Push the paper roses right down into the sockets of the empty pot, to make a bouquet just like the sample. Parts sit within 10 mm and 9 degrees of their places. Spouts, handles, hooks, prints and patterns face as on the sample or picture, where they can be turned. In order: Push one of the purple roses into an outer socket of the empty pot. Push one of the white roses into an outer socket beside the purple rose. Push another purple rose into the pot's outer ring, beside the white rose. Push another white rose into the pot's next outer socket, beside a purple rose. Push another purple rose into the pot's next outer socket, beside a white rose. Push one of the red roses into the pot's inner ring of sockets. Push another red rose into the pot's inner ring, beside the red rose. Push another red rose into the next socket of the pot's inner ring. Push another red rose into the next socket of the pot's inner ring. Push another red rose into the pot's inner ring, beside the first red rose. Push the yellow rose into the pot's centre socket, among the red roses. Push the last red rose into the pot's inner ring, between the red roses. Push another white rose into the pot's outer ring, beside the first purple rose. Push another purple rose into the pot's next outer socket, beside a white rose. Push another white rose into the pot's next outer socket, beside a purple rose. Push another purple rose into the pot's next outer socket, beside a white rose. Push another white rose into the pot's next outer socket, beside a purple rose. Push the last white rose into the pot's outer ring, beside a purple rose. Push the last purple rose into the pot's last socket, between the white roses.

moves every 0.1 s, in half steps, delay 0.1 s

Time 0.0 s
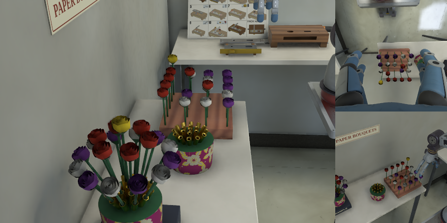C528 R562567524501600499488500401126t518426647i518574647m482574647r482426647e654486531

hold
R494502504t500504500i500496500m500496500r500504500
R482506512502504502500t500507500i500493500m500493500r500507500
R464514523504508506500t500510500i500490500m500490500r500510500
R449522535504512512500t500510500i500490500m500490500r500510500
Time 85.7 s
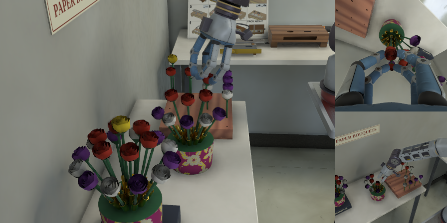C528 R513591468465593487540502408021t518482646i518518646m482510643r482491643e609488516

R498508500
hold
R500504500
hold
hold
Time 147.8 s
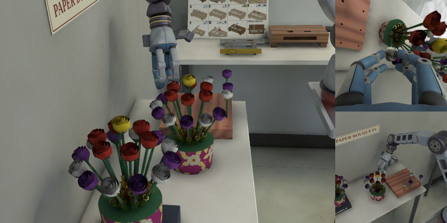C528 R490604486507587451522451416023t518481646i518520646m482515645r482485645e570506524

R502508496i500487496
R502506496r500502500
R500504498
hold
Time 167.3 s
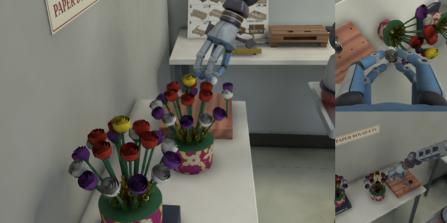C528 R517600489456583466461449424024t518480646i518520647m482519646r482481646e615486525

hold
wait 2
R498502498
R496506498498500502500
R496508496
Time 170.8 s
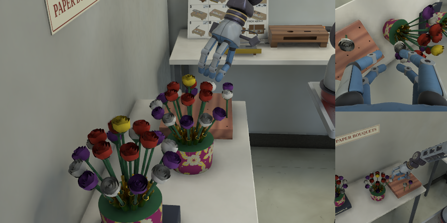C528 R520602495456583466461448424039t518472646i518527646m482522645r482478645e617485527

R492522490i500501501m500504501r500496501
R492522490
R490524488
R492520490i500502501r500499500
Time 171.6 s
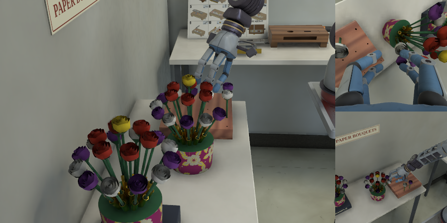C528 R518608492456583465461447424039t518472647i518527646m482527646r482472646e610486525

hold
R500502500
R502492504504500500500
R506480510506500498500
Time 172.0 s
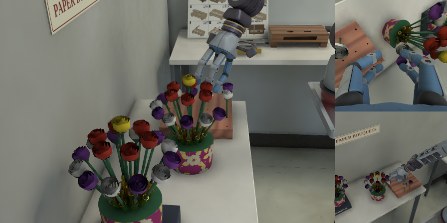C528 R519608492456583465461448424041t518472647i518529647m482528646r482472646e610487525

R512468518508500494500i500499500
R516462524512502490500i500498499
R523464532516502488500
R529470541522500484500
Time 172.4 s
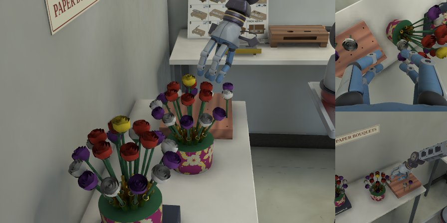C528 R521601496460587471458454421041t518472647i518529647m482528646r482472646e616485527

R533484551528500479500
R531510551530502477500
R527536542530502477500
R519560530530500477500
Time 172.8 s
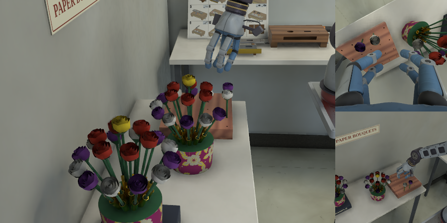C528 R528600506472595487453475415040t518472647i518528647m482528646r482472646e621484527

R512570520528500479500
R504574510522500484500
R502568504516500488500
R500554500510500492500
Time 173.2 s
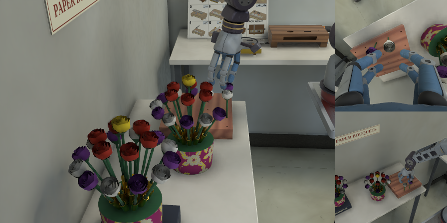C528 R531614510485599504452496412040t518472647i518528647m482528646r482472646e609487524

R500538500
R500520500
R500510500
hold
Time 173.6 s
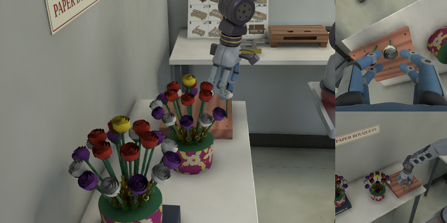C528 R531621510488599507452500412040t518472647i518528647m482528646r482472646e601489521

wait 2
Rt500503500i500497500m500498500r500502500
R502502502t500506500i500494500m500495500r500505500
hold
Rt500505500i500495500m500495500r500505500
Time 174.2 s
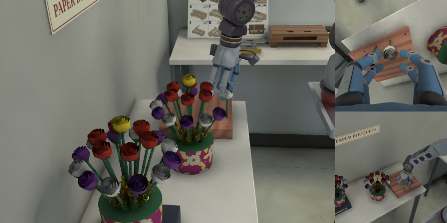C528 R531622510488599507452500412035t518475647i518526647m482526646r482474646e601489521

Rt500503499i500497499m500498499r500502499
Rt500506498i500492497m500493498r500507498
R500498500t500509497i500487496m500489497r500511497
R500494500t500509497i500486496m500488497r500512497
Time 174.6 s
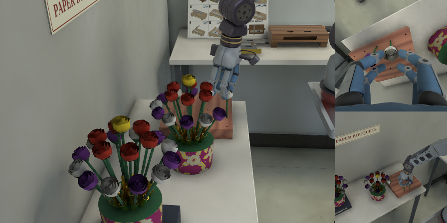C528 R531622510488599507452500412026t518479646i518521646m482519645r482481645e601489521

R500482500t500510497
R500468500t500508498i500489497m500497499r500503499
R500446496500500502500t500506498i500493498m500503501r500497501
R502428488500502504500t500504499i500495499m500506502r500494502
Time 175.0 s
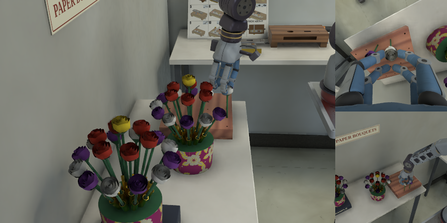C528 R531617510488599507452500412022t518481646i518519646m482510643r482490643e603489522

R505422462500506512500t500502499i500497499m500507502r500493502
R509430436500510520500i500498500m500506502
R508442416501514528500t500501500r500496501
R508454410499516532500t500501500i500499500m500503501r500497501
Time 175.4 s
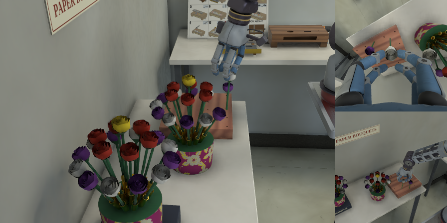C528 R532602501478597508448495415023t518481646i518520646m482517645r482483645e616485523

R508464406499516532500r500497501
R508470406499516532500t500501500
R506478402499516532500i500499500m500502501
R504484400497516532500
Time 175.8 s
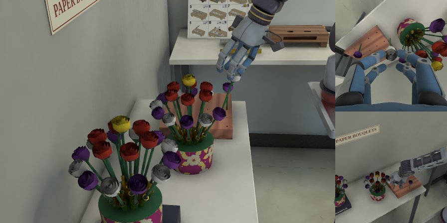C528 R533595482457590512441482421024t518480647i518520647m482519646r482480646e622485522

R496496406497512528500t500501500m500501500r500499500
R491508422498510520500
R485522452498506512500
R484528478498504506500
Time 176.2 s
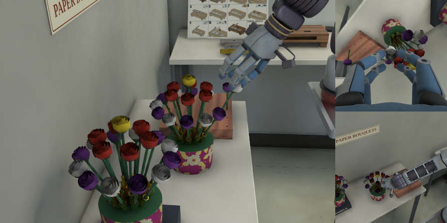C528 R532595465444581515439472426024t518480647i518520647m482520646r482480646e619486513

R488522496m500501500
R494510500500500502500
R498502502
hold
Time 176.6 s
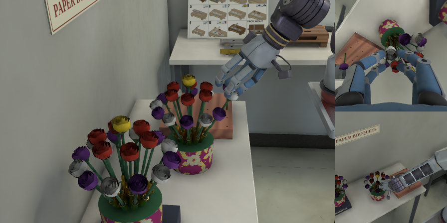C528 R529598464442580516439470427024t518480647i518520647m482521646r482479646e615488508

hold
hold
R500502506498498504500i500499499
R500506510496498506500
R498508508
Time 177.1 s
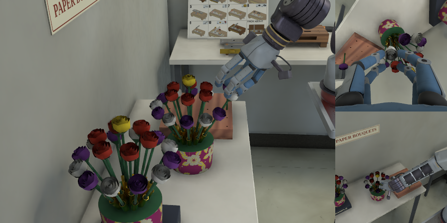C528 R529598464441580515439469427024t518480647i518521647m482521646r482479646e615488508

R494510504i500499500
R494510502
R494510500
hold
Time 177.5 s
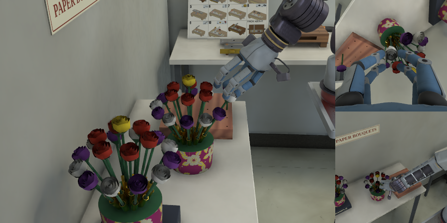C528 R528600465440579514440467427025t518480647i518521647m482521646r482479646e615488508

R498504500
R500502500
hold
hold
